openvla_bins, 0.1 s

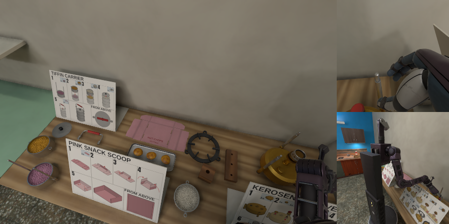R 577 228 583, 41 10 91, 76 51 -40, 37, tips 12 15 105, 20 65 106, 6 65 106, -9 33 55, -18 33 50. Base. Camera 818, 0 -62 -78

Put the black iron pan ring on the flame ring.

116 124 127 126 116 120 183 128 128 128 128 128 128 128 128 128 128 128 128 128 128 128 128 128 128
